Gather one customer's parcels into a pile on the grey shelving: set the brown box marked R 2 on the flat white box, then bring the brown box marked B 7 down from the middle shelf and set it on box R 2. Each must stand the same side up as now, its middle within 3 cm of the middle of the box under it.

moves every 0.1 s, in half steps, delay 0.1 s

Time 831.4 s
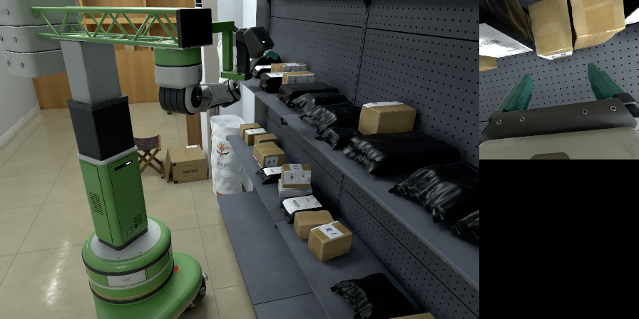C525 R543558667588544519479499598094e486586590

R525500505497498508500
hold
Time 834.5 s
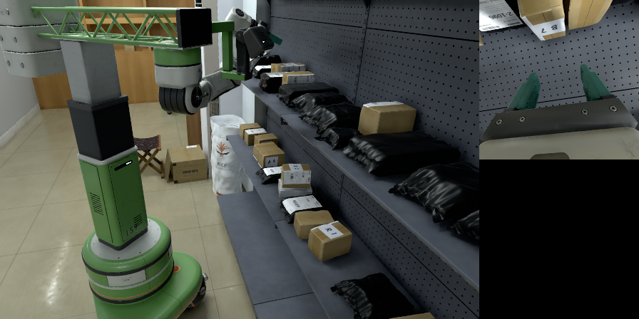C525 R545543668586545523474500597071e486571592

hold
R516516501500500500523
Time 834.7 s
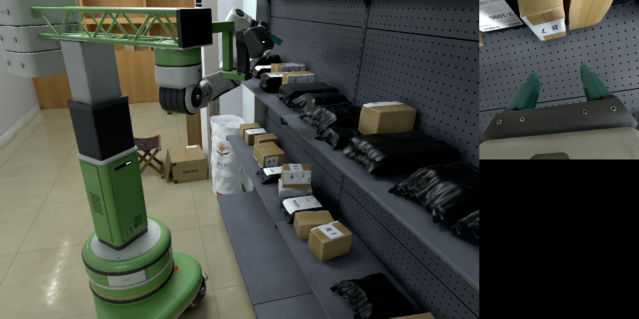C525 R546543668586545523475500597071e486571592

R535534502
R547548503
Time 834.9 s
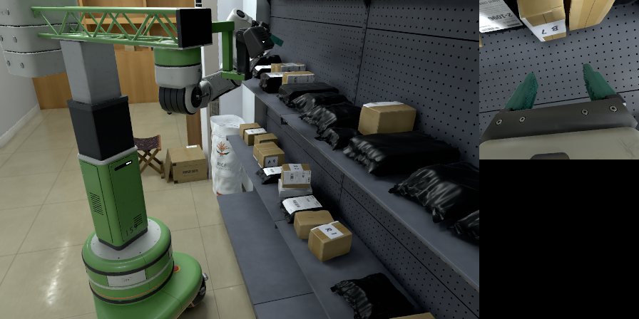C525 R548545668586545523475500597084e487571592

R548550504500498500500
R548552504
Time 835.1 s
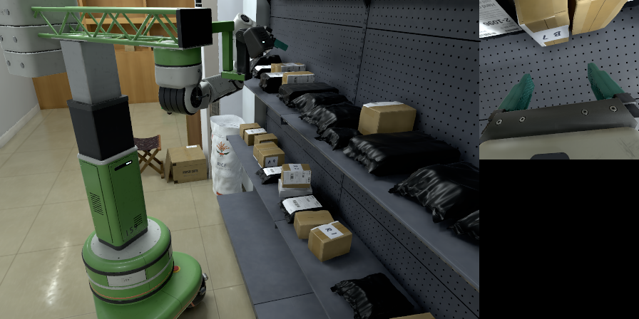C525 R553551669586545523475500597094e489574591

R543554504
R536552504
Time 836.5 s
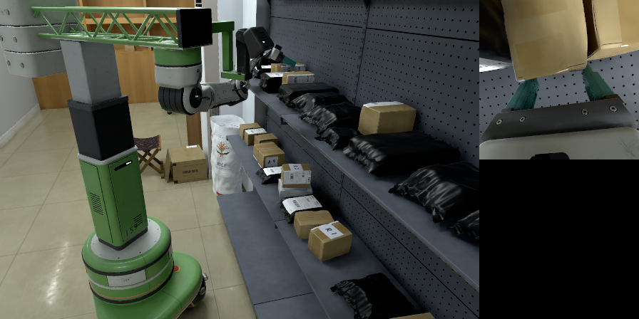C525 R564569671586545523474500597077e493584587

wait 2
R492472497
R485442497
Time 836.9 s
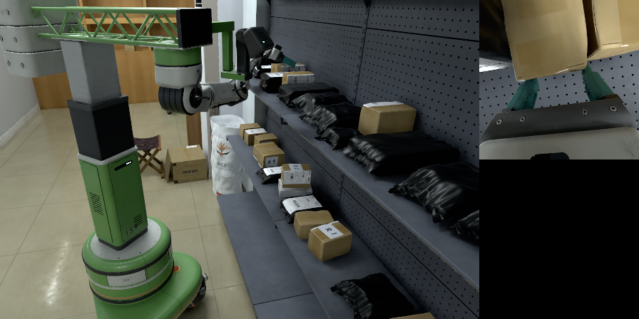C525 R564569670586545523474500597076e493584587

R472408494
R461400491
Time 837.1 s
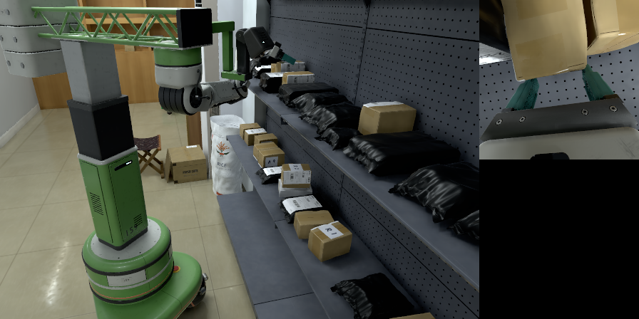C525 R562564670586546523474500597076e493581588

R441408486
R419428484
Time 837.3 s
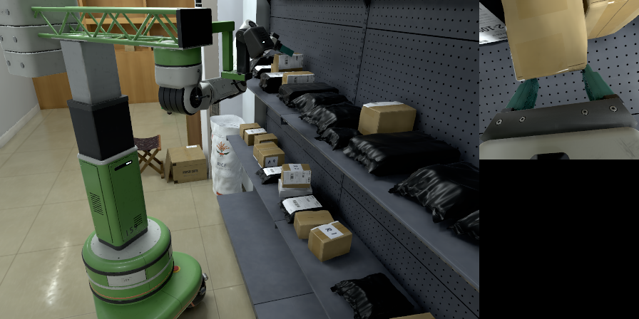C525 R559553669586546523474500597076e491575589

R403458488
R392482496502496499500
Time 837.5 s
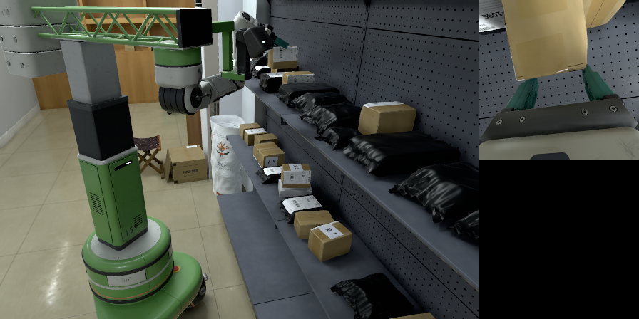C525 R553547668586546523474500596076e489573591

R387492508500492500500
R387490517500490500500
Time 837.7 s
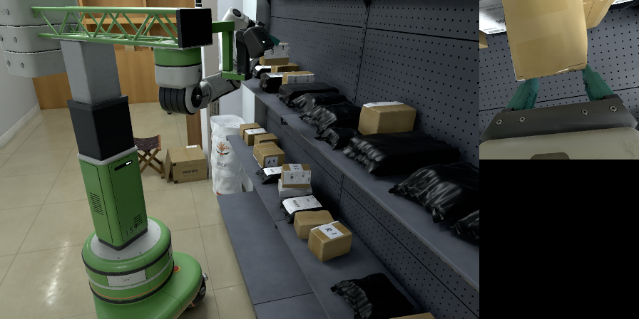C525 R542544667586546524473500596076e485574592

R385490527499486498500
R386494528499480498500
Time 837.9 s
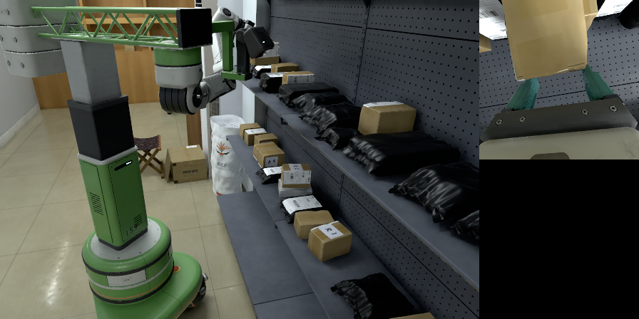C525 R527542668584546528469500595076e480575594

R386502528500476500500
R388512527502476499500
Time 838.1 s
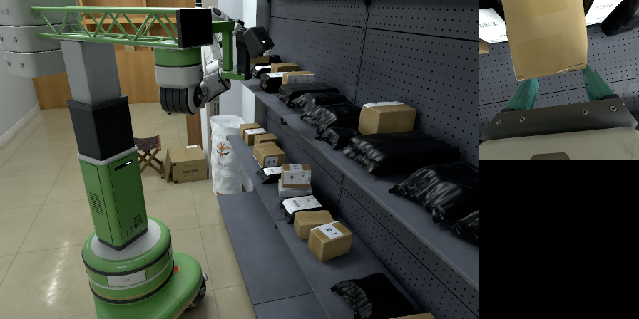C525 R515542672583545533463500593076e474576595

R393530520502478499500
R400548512500480500500
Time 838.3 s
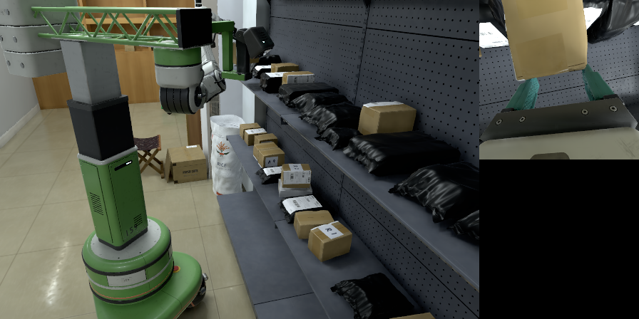C525 R506543674580546539456500590076e469578596

R416568499500488500500
R431586489500494500500
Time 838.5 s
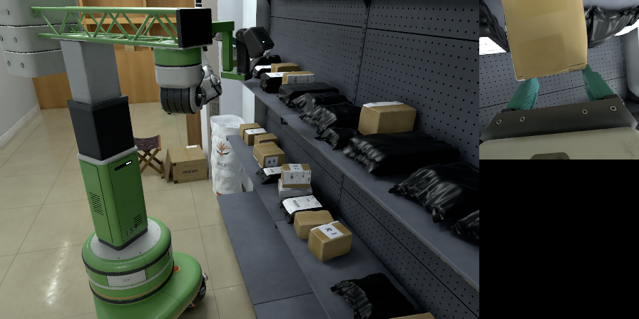C525 R492548676576545547448500585076e465584596

R451598480500500500500
R468602474500506500500
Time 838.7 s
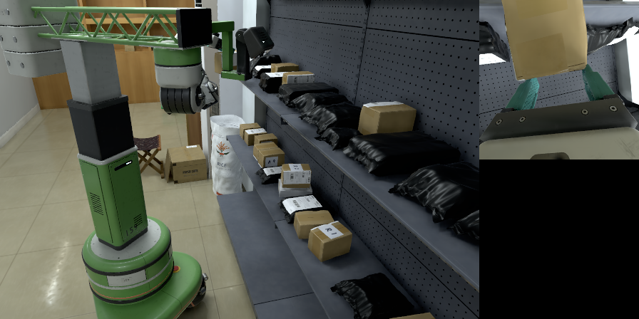C525 R485557675575545549445500584076e462592594

R483606468500512500500e464586467
R493606465500514500500e447590460
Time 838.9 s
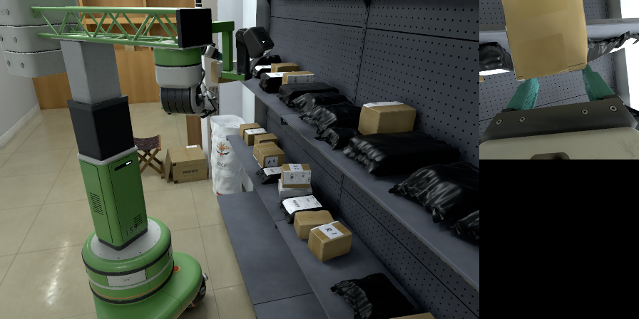C525 R481568672575545548447500585076e461601591

R505606461500516500500e459584456
R516604458499520498500
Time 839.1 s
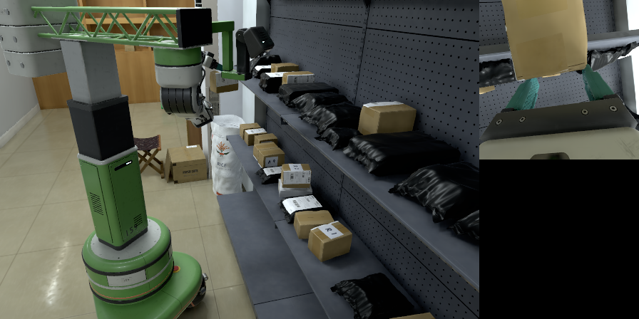C525 R480579669578545544451499587076e456611587

R526602455499520498500
R532598454500520500500
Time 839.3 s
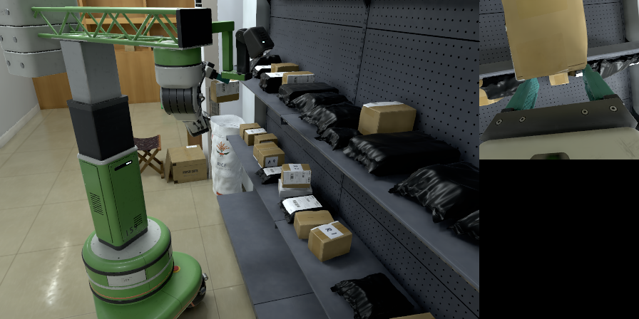C525 R482591664581545538457500590076e454619582

R542596451501520502500
R548590450500520500500
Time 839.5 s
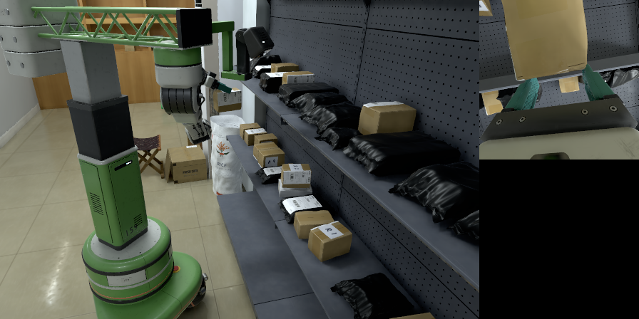C525 R484599660583545534462500593076e455625577

R556586448500518500500
R561580448500518500500
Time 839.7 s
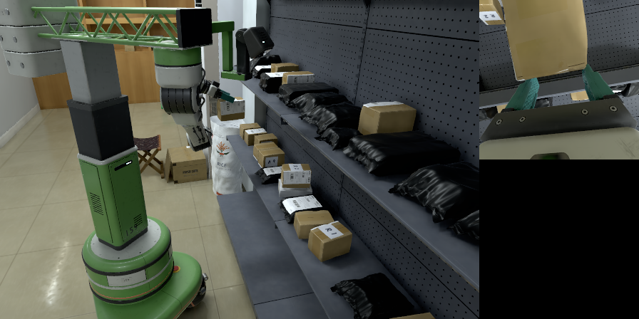C525 R490611654585545526471500596076e457631572

R569576446498518501500
R573568446500518500500
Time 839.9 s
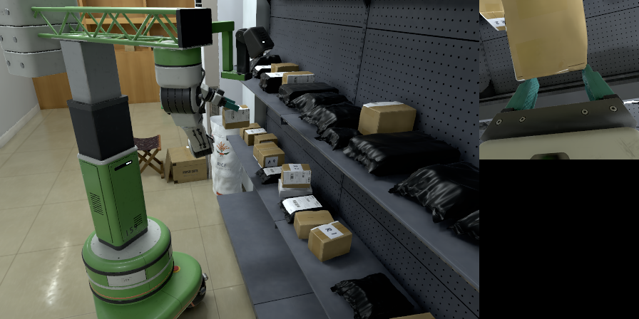C525 R495618650586545522475499597076e459636566

R578562446500516500500
R582558446500514500500
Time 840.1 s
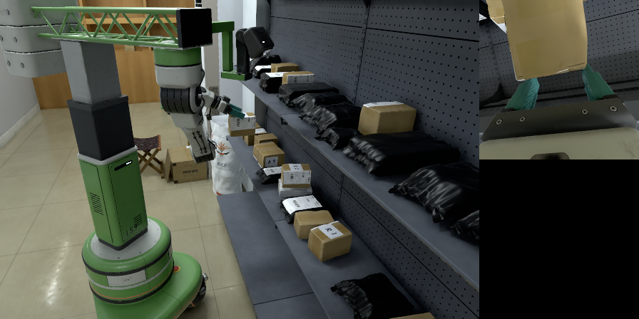C525 R505628643588545515483500599076e461640561

R587552445500514500500
R588546445500512500500
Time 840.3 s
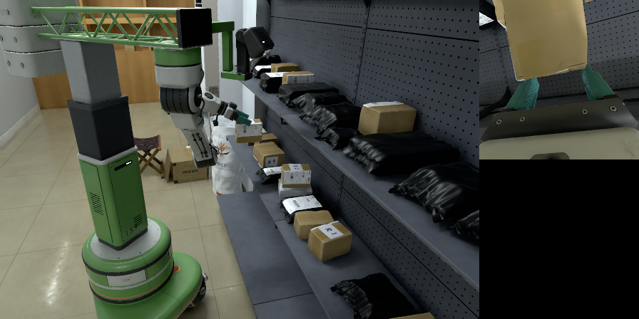C525 R513634637588546510488500599076e464643556

R591540445500510500500
R592536447499510498500
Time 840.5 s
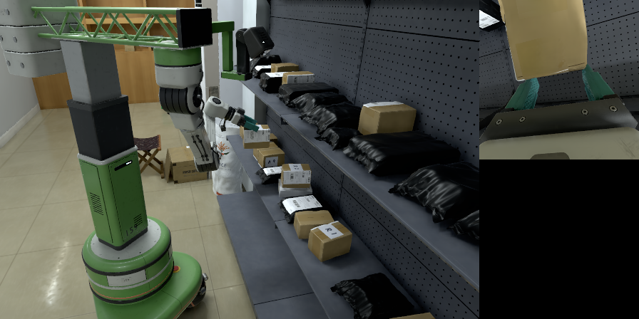C525 R523639631589546506493499600076e466646552

R595530448499510498500
R596524447500508500500
